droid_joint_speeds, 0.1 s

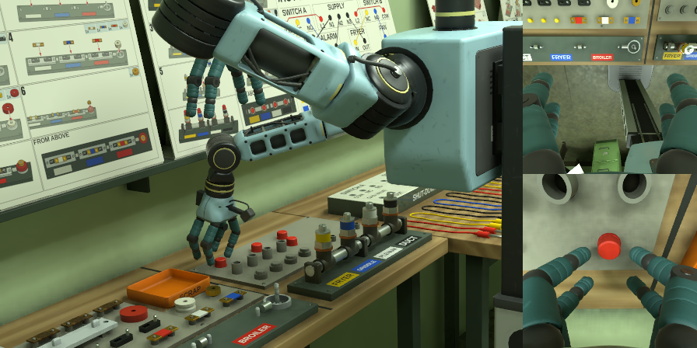R joints 68 -2 -84 39 62 -69 -46, 609 -20 28, 21 0 -98, -1 100 0, 38, tips 19 -27 131, 19 28 131, -19 27 131, -19 -27 131. L joints 142 56 -110 118 -54 98 -30, 359 203 388, 0 0 -100, 0 -100 0, 112, tips 19 66 131, 19 -66 131, -19 -66 131, -19 66 131. Torso joints 737. Base. Camera -544 1279 597, 60 -77 -23, -79 -60 -5

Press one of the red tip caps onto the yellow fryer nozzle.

[-0.01, -0.02, 0.00, -0.04, 0.00, 0.02, -0.02, 0.66, 0.000, 0.000, 0.000, 0.000, 0.000, 0.000, 0.000, 0.000, 0.000, 0.000, 0.000, 0.000, 0.00, 0.00, 0.00, 0.00, 0.00, 0.00, 0.00, 0.00, 0.000, 0.000, 0.000, 0.000, 0.000, 0.000, 0.000, 0.000, 0.000, 0.000, 0.000, 0.000, 0.000, 0.000, 0.000, 0.00]
